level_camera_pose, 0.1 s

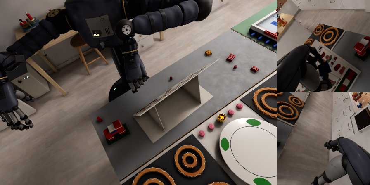R -504 462 263, 0 100 0, 29 0 -96, 96, tips 15 -12 123, 21 106 124, 4 106 125, -13 107 122, -28 104 102. L -107 526 381, 0 100 1, -14 0 99, 16, tips 17 -25 107, 17 -67 108, 6 -45 64, -10 -42 57, -22 -41 52. Base. Camera 796, -15 83 54, 98 17 0
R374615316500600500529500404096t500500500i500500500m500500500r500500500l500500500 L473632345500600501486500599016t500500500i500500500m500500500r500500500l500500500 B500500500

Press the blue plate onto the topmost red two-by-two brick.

L464637338500600500478500597001t500498498i500505498
